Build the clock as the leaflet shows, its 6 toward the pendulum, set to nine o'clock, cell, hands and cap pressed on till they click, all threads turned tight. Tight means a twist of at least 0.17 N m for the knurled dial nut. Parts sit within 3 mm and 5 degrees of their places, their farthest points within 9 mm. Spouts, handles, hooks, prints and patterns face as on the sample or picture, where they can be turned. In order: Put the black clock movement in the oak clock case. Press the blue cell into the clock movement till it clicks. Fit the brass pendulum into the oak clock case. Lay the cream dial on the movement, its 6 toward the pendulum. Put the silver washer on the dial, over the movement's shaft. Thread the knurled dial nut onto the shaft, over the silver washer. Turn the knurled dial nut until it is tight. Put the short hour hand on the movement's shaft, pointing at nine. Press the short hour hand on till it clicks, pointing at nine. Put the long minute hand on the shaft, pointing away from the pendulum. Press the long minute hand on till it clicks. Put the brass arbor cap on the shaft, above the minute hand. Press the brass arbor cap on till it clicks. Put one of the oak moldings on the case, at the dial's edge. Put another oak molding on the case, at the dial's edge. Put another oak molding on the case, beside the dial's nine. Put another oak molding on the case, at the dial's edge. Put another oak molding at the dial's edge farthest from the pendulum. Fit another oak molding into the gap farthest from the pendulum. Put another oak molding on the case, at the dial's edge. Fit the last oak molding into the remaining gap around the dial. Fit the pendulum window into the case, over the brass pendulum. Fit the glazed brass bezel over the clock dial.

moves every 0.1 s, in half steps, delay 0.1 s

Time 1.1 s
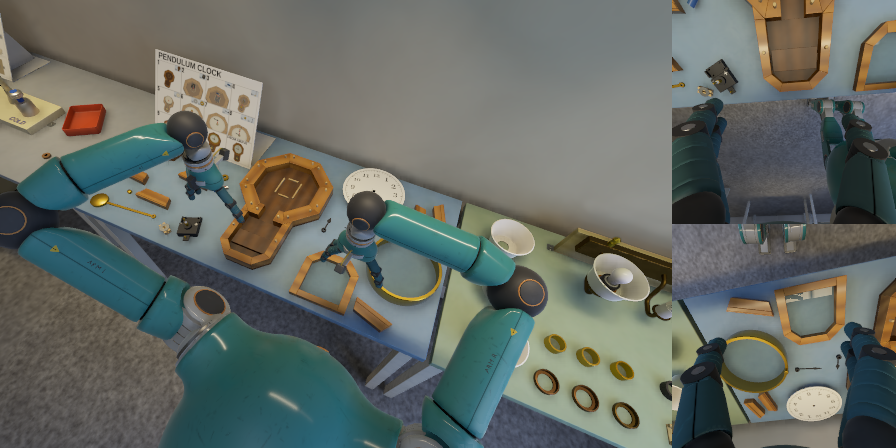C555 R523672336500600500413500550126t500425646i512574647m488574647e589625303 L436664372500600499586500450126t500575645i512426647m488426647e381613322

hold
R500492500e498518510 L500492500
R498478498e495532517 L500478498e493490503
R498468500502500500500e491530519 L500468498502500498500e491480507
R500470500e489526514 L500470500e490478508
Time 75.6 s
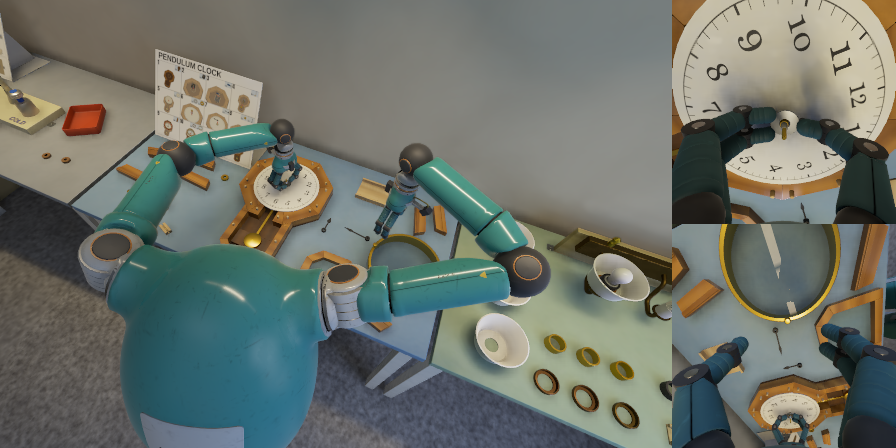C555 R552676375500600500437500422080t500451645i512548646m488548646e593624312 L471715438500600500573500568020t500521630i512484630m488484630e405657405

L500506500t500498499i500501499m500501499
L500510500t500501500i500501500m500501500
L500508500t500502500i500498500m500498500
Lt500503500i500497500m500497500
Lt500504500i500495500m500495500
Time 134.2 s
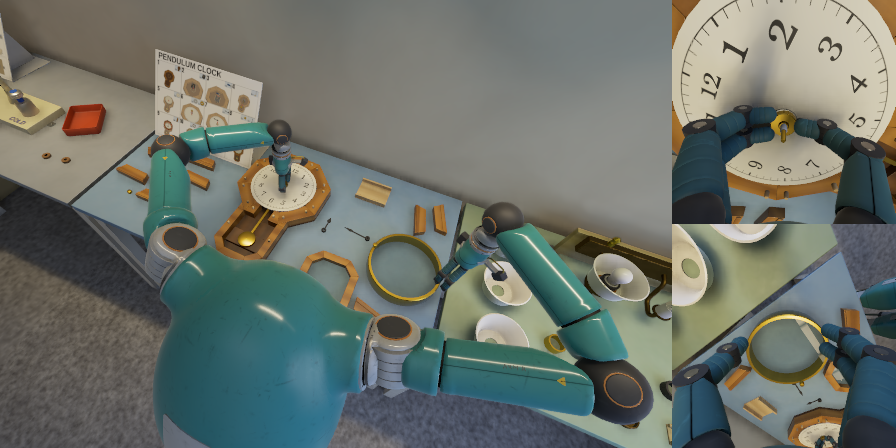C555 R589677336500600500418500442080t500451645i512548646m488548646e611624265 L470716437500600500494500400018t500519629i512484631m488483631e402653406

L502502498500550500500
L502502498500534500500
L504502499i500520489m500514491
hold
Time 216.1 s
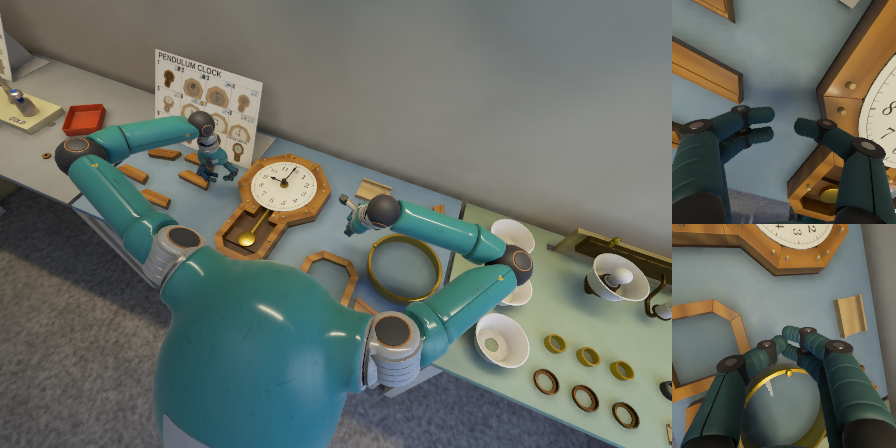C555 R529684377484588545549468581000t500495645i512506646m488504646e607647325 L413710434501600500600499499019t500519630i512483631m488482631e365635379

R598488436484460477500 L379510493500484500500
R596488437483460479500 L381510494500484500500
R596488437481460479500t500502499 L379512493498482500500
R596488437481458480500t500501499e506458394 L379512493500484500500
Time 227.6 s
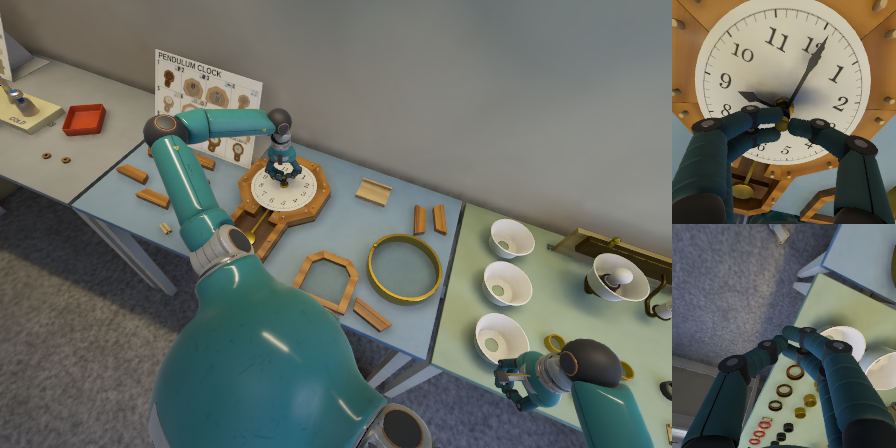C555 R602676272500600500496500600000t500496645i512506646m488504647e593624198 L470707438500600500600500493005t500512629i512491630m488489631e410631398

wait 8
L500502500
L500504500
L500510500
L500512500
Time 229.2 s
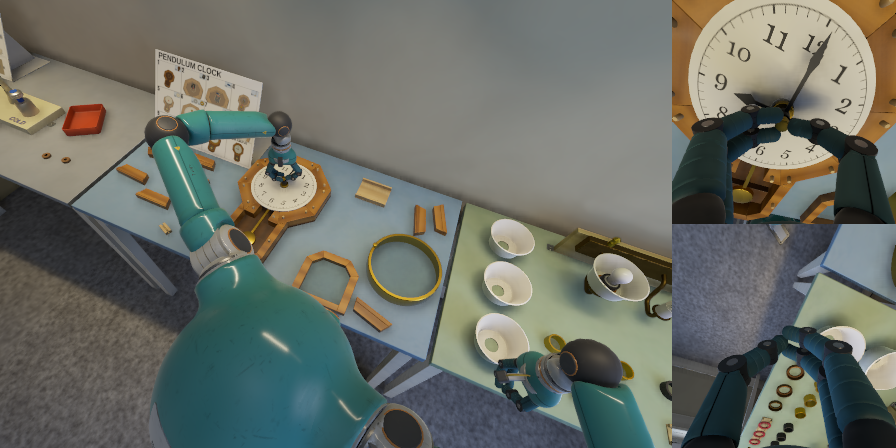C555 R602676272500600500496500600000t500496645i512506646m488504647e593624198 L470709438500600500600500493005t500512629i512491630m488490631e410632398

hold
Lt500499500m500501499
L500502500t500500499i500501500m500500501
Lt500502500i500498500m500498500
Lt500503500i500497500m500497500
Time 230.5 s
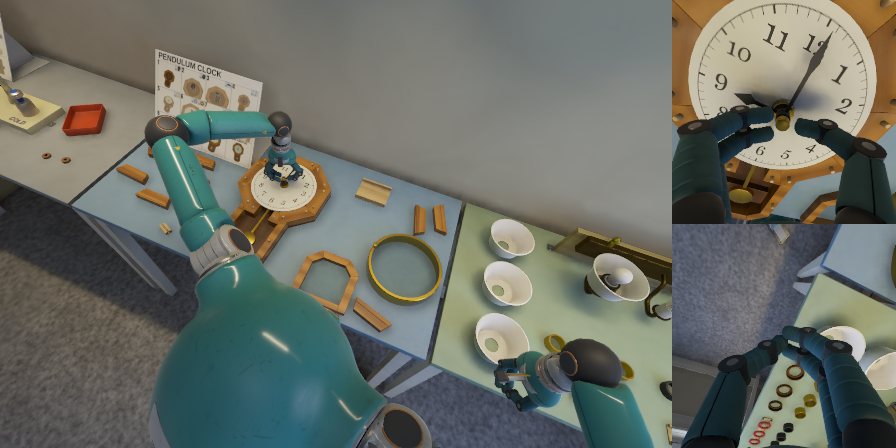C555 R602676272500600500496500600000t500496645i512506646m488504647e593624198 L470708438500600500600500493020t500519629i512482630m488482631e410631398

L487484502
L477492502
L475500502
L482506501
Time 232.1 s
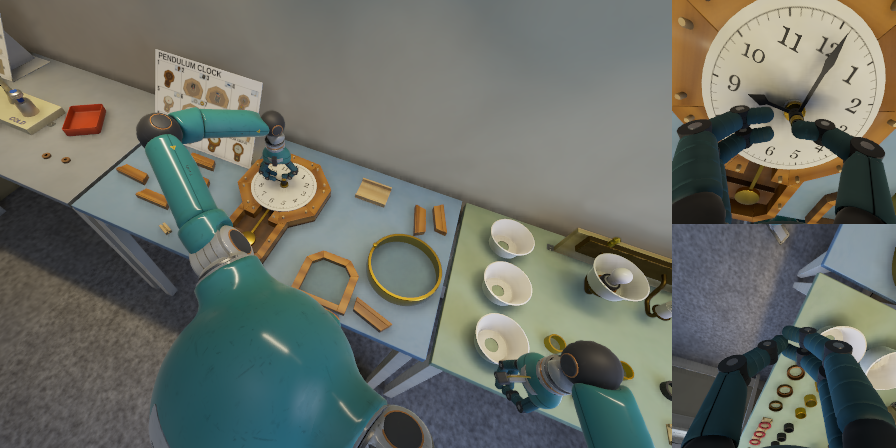C555 R602676271500600500496500600000t500496645i512506646m488504647e593624198 L466708438502600501600498493017t500516625i512482630m488482631e408628396

Lt500507509
Lt500508510
Lt500509510
Lt500509510
Lt500510511
Lt500510511
Lt500511511
L494530501t500511511
Lt500512511
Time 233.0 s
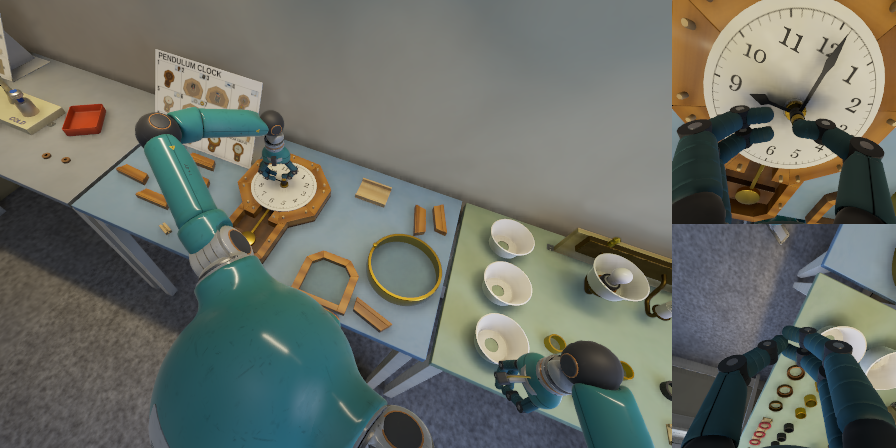C555 R602676271500600500496500600000t500496645i512506646m488504647e593624198 L466708438502600501600498493018t500517628i512482630m488482631e408628395

L494534501t500512511
L494536501t500513511
Lt500513512
L494538501t500514512
hold
L494538501t500515511
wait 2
L494526501
L496512501t500515510
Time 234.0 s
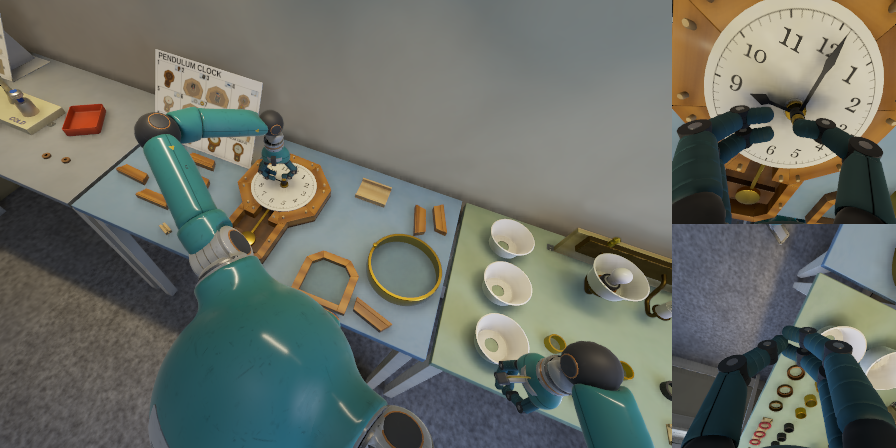C555 R602676271500600500496500600000t500496645i512506646m488504647e593624198 L466708438503600501600498493018t500518628i512482630m488482631e407627395

L498500500t500515509
L502490500
L516490499
L529498497t500506502
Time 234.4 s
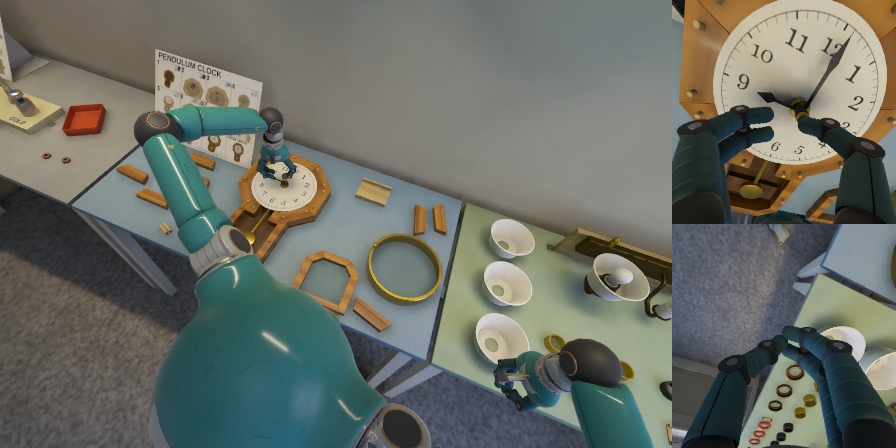C555 R602676272500600500496500600000t500496645i512506646m488504647e593624198 L465705438501600500600499493030t500529636i512482630m488482631e408628395

L527506499t500493495
L518514499t500488493
L508518499t500489493
L502518500
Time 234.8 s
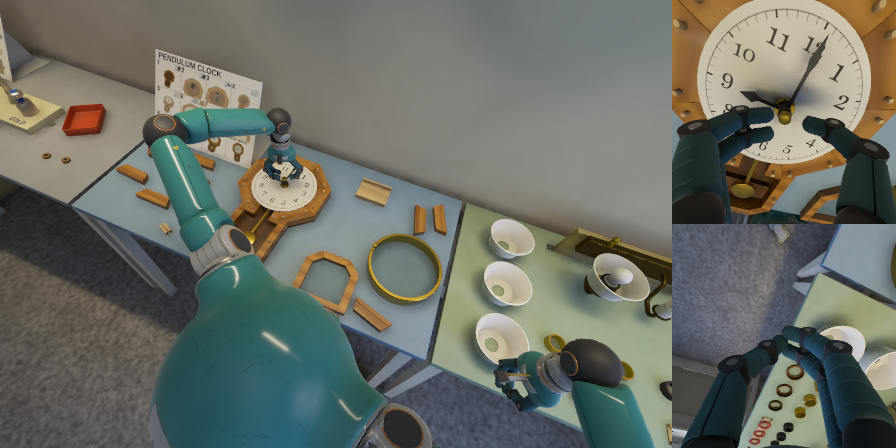C555 R602676272500600500496500600000t500496645i512506646m488504647e593624198 L470706438500600500600500493026t500526633i512482630m488482631e410631398

L500512500t500497498
hold
hold
Lt500497500i500504500m500505500
Lt500496500i500505500
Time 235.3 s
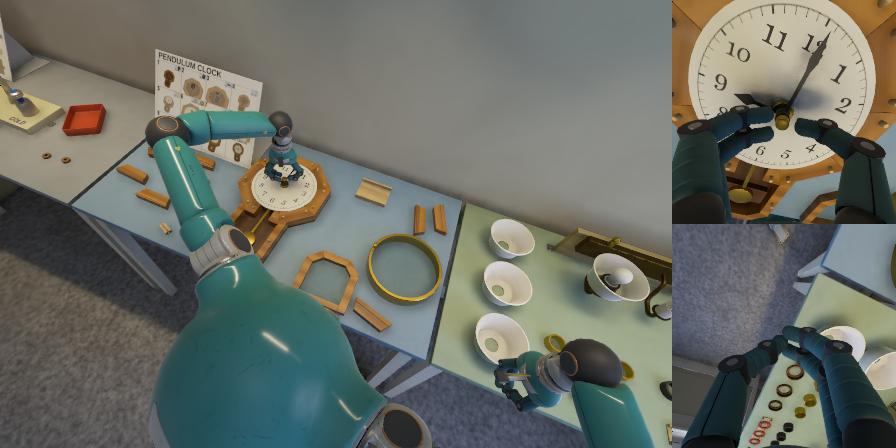C555 R602676272500600500496500600000t500496645i512506646m488504647e593624198 L470709438500600500600500493020t500519629i512482630m488482631e410632398

Lt500496500m500505500
Lt500496500i500505500m500506500
Lt500497500i500505500m500505500
Lt500496500i500505500m500506500
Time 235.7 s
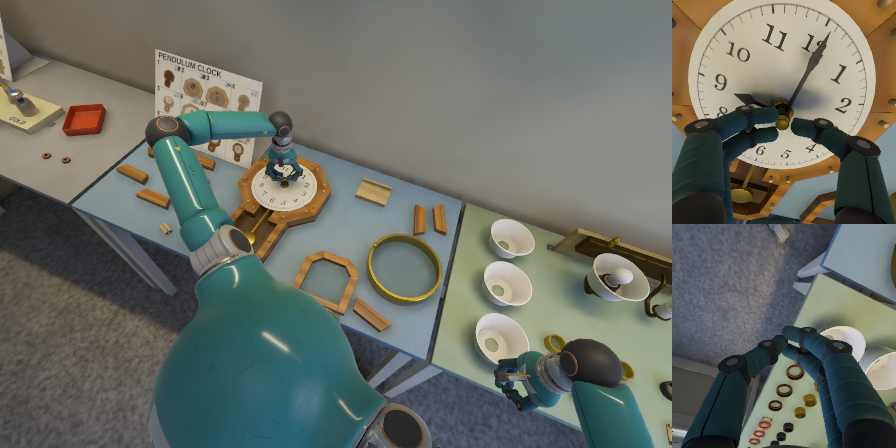C555 R602676272500600500496500600000t500496645i512506646m488504647e593624198 L470709438500600500600500493009t500514630i512488631m488489631e410632398

Lt500496500i500505500m500501499
L500502500t500501500i500505500
Lt500500499i500500499m500502499
Lt500499498i500500499m500504498
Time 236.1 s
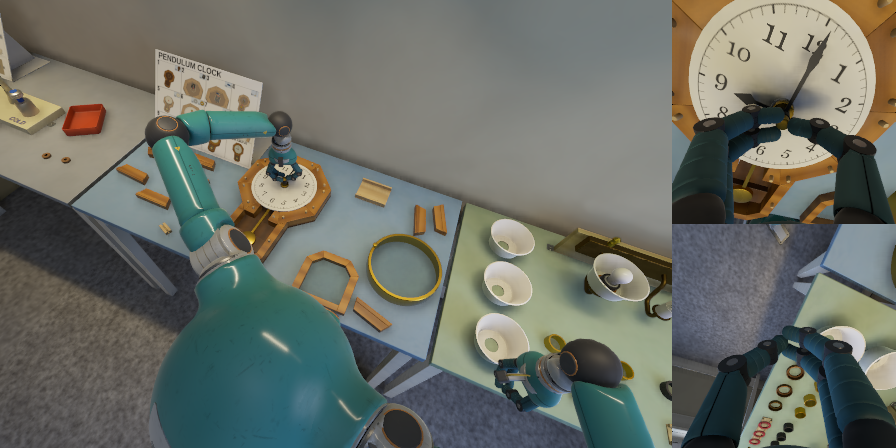C555 R602676272500600500496500600000t500496645i512506646m488504647e593624198 L470709438500600500600500493005t500513629i512493630m488490631e410632398

hold
Lt500498499
Lm500503499
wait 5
L500500500
hold
hold
L500496500
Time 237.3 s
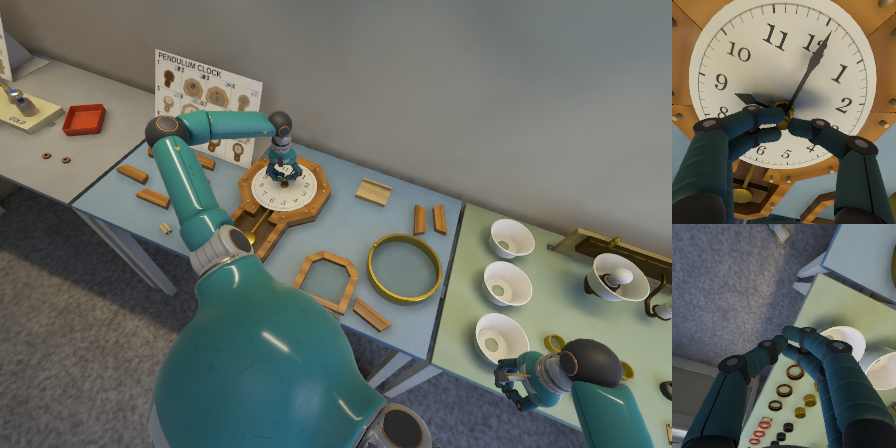C555 R602676272500600500496500600000t500496645i512506646m488504647e593624198 L470709438500600500600500493004t500512629i512492630m488490631e410632398

L500494500
Li500501500
Lm500503498
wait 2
L500500500t500498499
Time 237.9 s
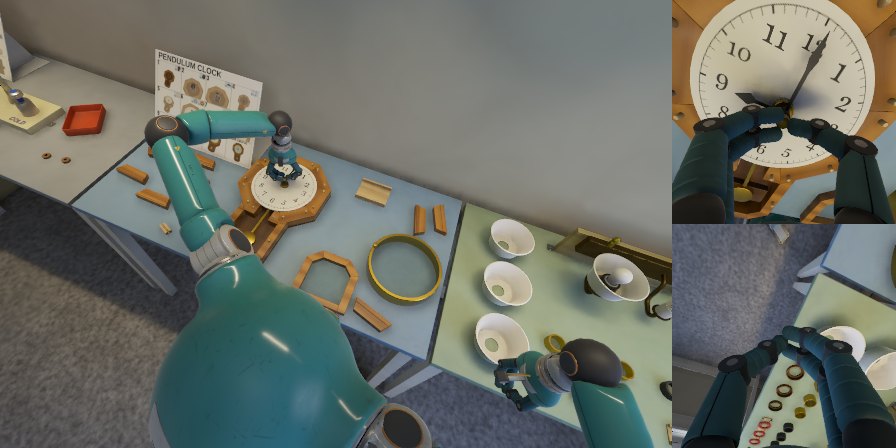C555 R602676272500600500496500600000t500496645i512506646m488504647e593624198 L470708438500600500600500493003t500512629i512492631m488491631e410632398

L500502500t500497499i500502499m500504498
Lt500499499i500500499m500501498
Lt500504500i500494500m500495499
Lt500507501i500490500m500491500
Lt500507501i500490500m500491500
Li500494500
hold
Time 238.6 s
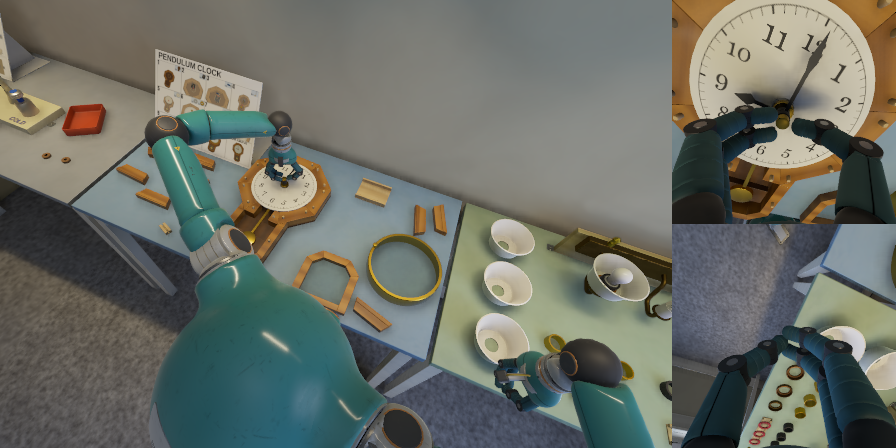C555 R602676272500600500496500600000t500496645i512506646m488504647e593624198 L470708438500600500600500493017t500518629i512483630m488483631e410632398

hold
hold
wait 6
L500490500
L498482502
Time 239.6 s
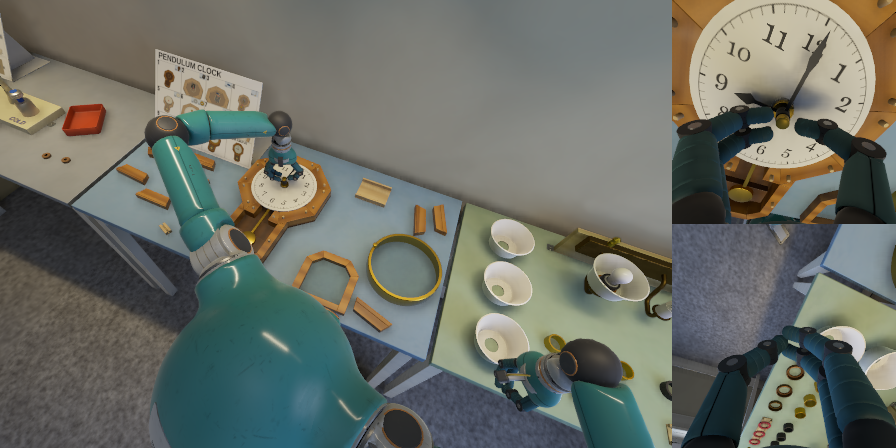C555 R602676272500600500496500600000t500496645i512506646m488504647e593624198 L470708438500600500600500493020t500519629i512482630m488482631e410632398

L486486502
L473494501
L473502501
L484506501
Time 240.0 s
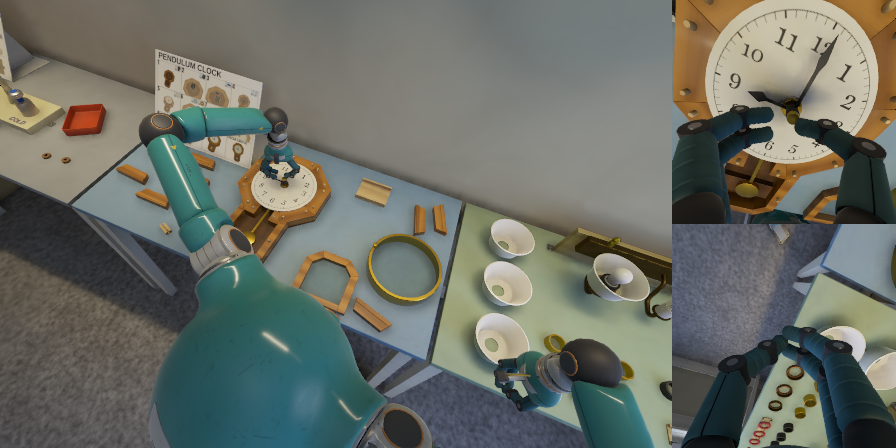C555 R602676272500600500496500600000t500496645i512506646m488504647e593624198 L466706438500600500600500493020t500519629i512482630m488482631e408628396

L492508501
L498510500
L500510500
L500510500
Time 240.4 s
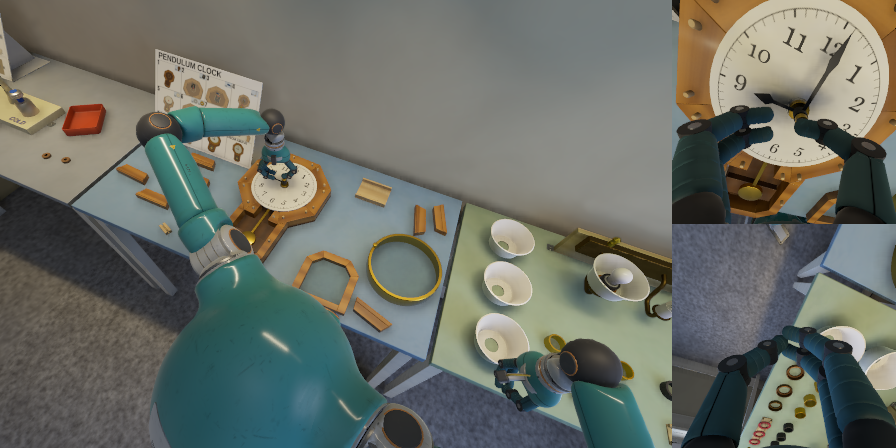C555 R602676272500600500496500600000t500496645i512506646m488504647e593624198 L465707438500600500600500493020t500519629i512482630m488482631e408628395

L498514500
L498516500
L498520500t500502503
L496522499
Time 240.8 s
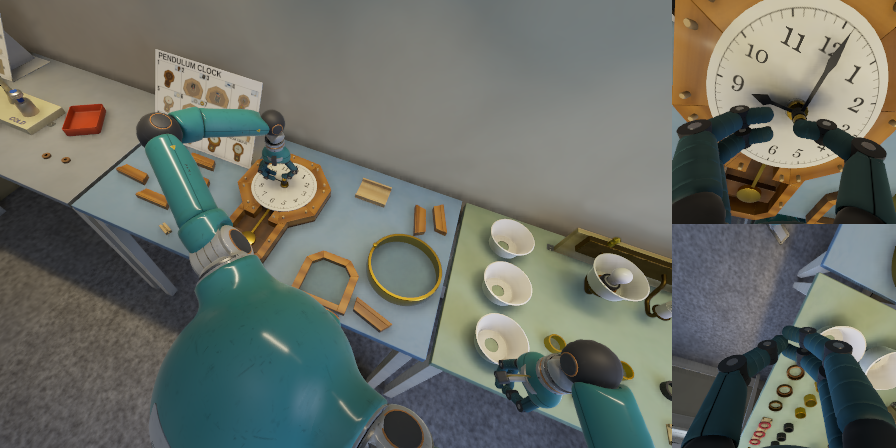C555 R602676272500600500496500600000t500496645i512506646m488504647e593624198 L466708438501600501600499493018t500517626i512482630m488482631e408628396

L494524499t500503505
L494528501t500504506
Lt500505507
hold
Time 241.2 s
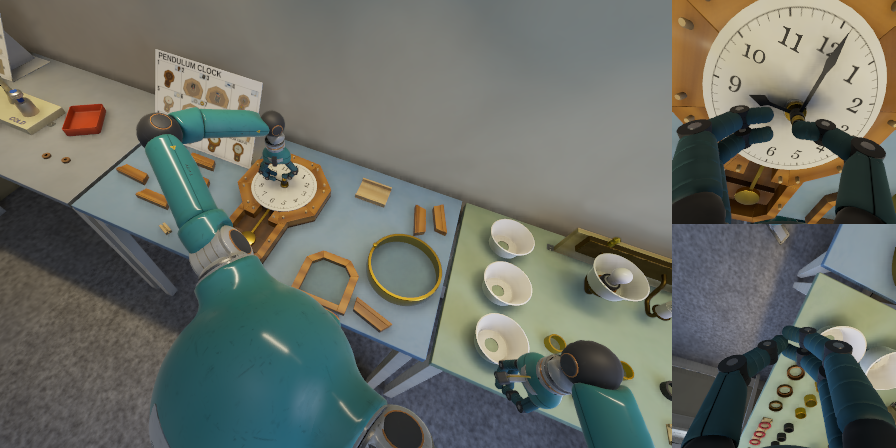C555 R602676271500600500496500600000t500496645i512506646m488504647e593624198 L466709438502600501600498493017t500516625i512482630m488482631e408628396

Lt500507509
Lt500507510
Lt500508511
hold
Lt500509511
Lt500510511
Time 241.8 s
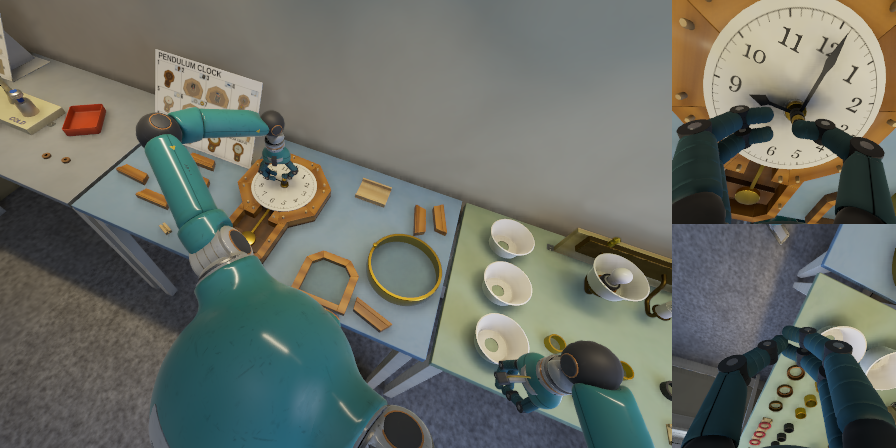C555 R602676271500600500496500600000t500496645i512506646m488504647e593624198 L466708438502600501600498493017t500516627i512482630m488482631e408628395

Lt500511511
Lt500511511
Lt500512511
L494534501t500512511
L494536499t500513511
L494540501
L494542501t500514512
hold
Lt500515512
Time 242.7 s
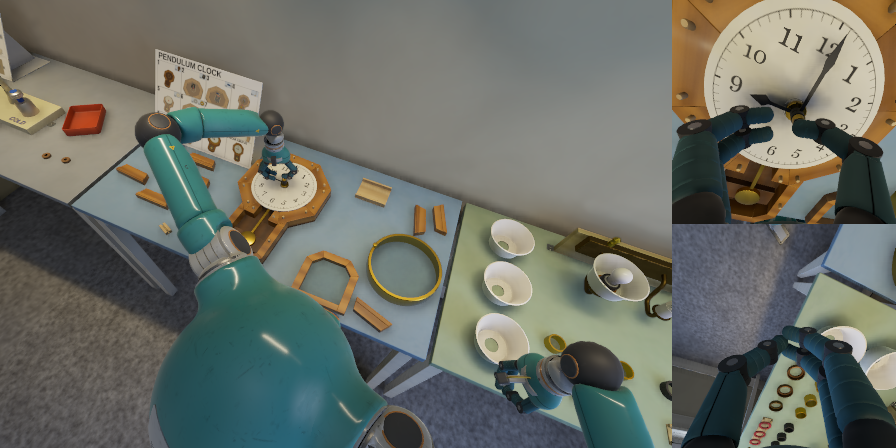C555 R602676271500600501496499600000t500496645i512506646m488504647e593624198 L466708438503600502600497493018t500517628i512482630m488482631e408628395

hold
Lt500516511
hold
Lt500516511
Lt500516511
Lt500516511
Lt500516511
L496530499t500516511
L496518499
L498504500
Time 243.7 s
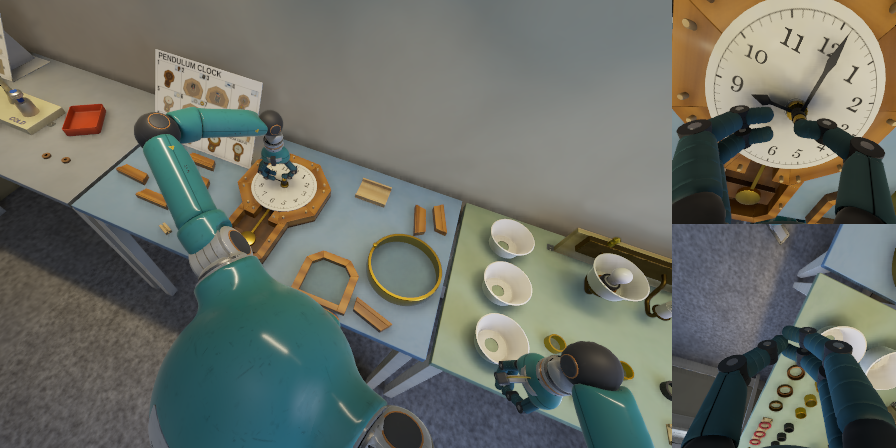C555 R602676271500600500496500600000t500496645i512506646m488504647e593624198 L465708438503600501600498493020t500519628i512482630m488482631e407627395

L500490500t500515510
L514490498
L529496497t500509504
L529504499t500496497
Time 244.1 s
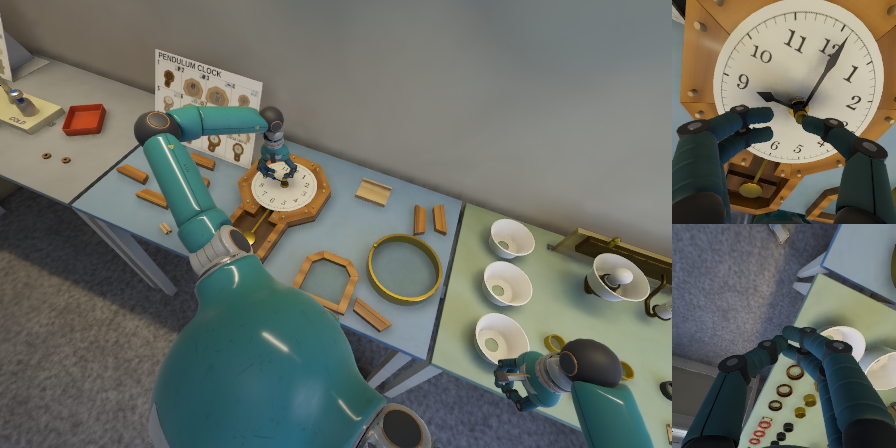C555 R602676272500600500496500600000t500496645i512506646m488504647e593624198 L467705438500600500600500493033t500532638i512482631m488482631e408629396

L520510499t500488493
L510516500t500488492
L502518498t500492495
L500514500
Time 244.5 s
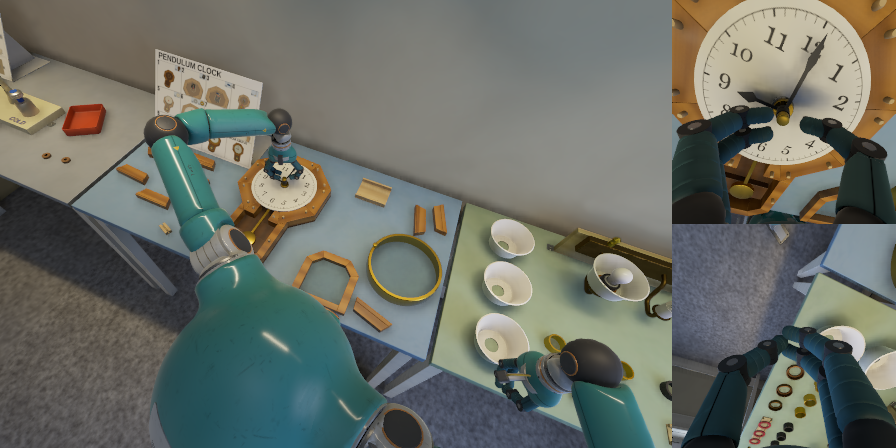C555 R602676272500600500496500600000t500496645i512506646m488504647e593624198 L470707438500600500600500493024t500523632i512482631m488482631e410632398

L500508500t500498499
hold
Li500502500m500503500
Lt500496500i500505500m500505500
